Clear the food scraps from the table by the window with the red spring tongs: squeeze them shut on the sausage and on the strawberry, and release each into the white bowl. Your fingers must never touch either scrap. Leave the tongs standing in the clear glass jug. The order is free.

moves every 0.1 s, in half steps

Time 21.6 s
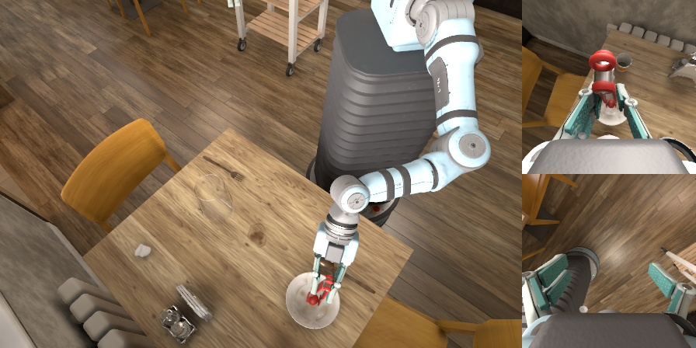C559 R453666552500600500492500600120e509628539 L515685286481577439404499529023e582637343

L504534498500496500500
L502518504500498500500
hold
hold
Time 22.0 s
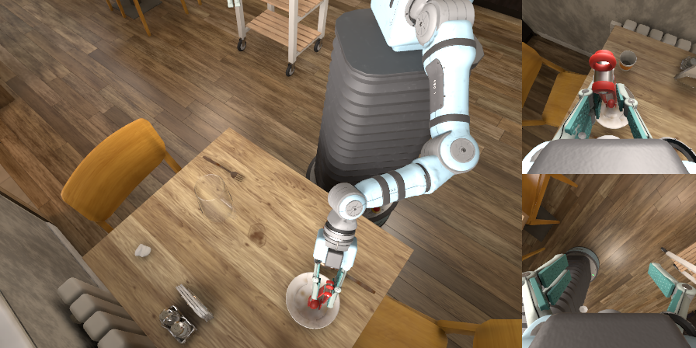C559 R453666552500600500492500600120e509628539 L515690286482577438404499527023e581641345

hold
hold
hold
L500500500500500500510
L500500500500500500506
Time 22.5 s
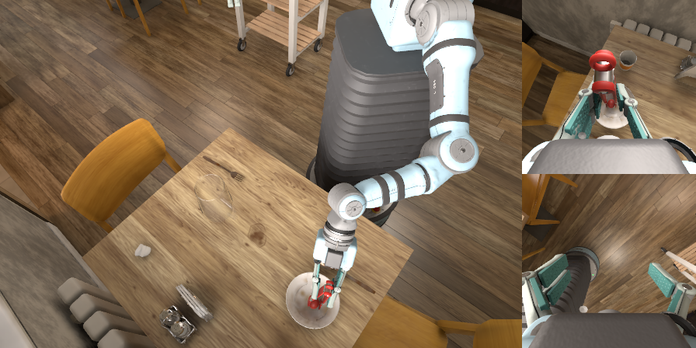C559 R453666552500600500492500600120e509628539 L515690286482577438404500527027e581641345

hold
hold
L502488501
L500468503
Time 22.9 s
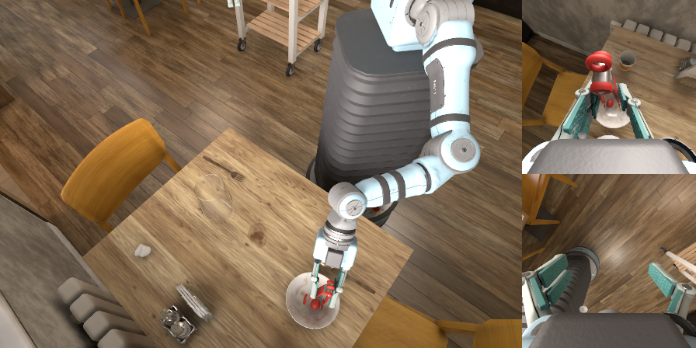C559 R453666552500600500492500600120e509628539 L515688286482577439404499527030e581641345

L496444507500502500500
L491422516
L479420534500504500500
L465436557
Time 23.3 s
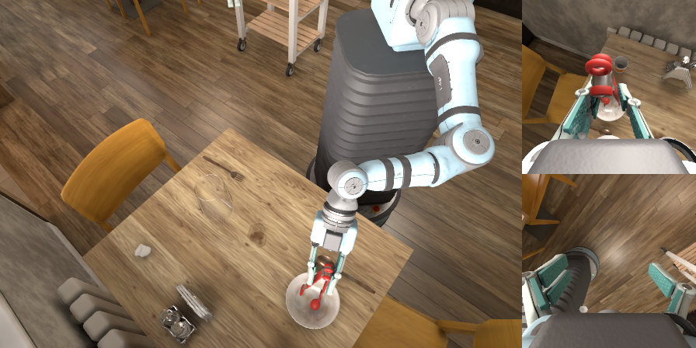C559 R453666552500600500492500600120e509628539 L513675290481577439404499529030e582632341

L455464574498504499500
L447492584497504500500
L451514587499504502500
L463526589500504500500
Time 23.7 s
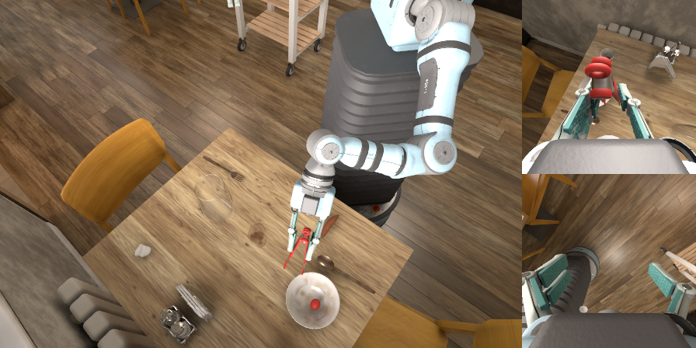C559 R453666552500600500492500600120e509628539 L502672309479576438405500532030e572645348

L486532590500504500500
L513536593500504500500
L539536583502504501500
L564534573502504501500
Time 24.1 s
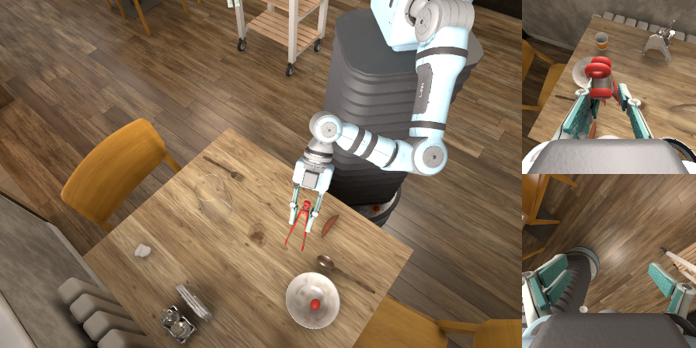C559 R453666552500600500492500600120e509628539 L506680328477575438406499535030e574655354

L577530561501504498500
L581528550501504498500
L576526544
L565522537503502497500
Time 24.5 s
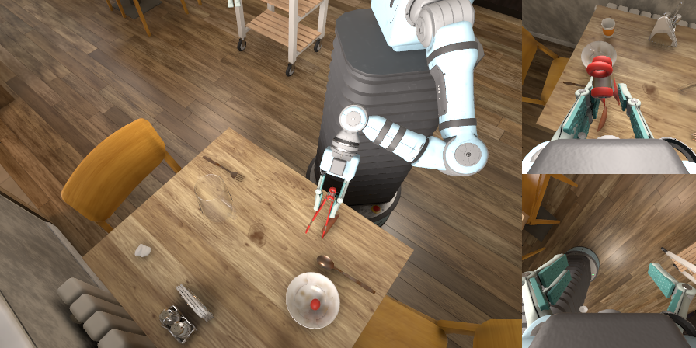C559 R453666552500600500492500600120e509628539 L523685339474574438407499538030e590648349

L549516529
L533510520503500497500
L521506513
hold
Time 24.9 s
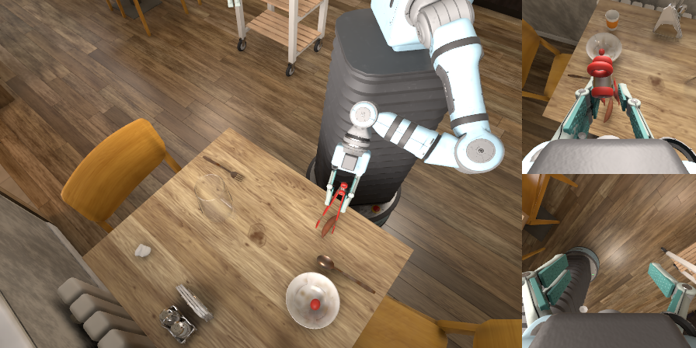C559 R453666552500600500492500600120e509628539 L529688342475575439408500538030e595643346

hold
hold
L508496509501500498500
L516496519
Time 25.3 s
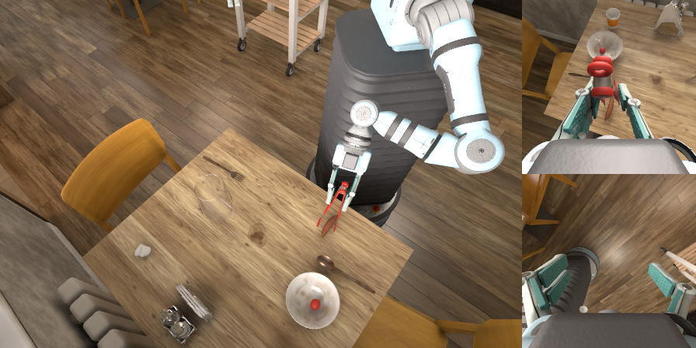C559 R453666552500600500492500600120e509628539 L530687344475576440408500538030e595643346

L520508523503500497500
L519520524504500498500
L513530516
L506532505501498498500
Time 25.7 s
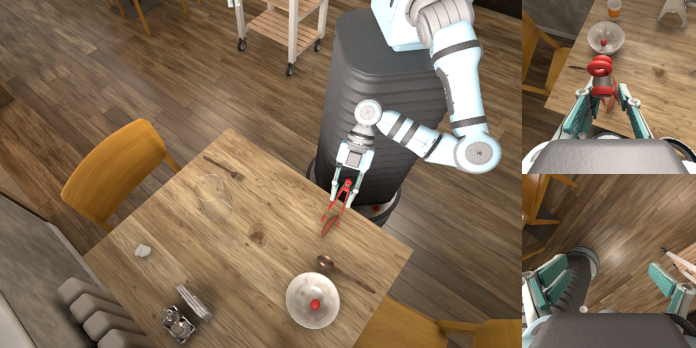C559 R453666552500600500492500600120e509628539 L533692347476577441408500538030e599649351

L502526501
L499518502
hold
L502502501
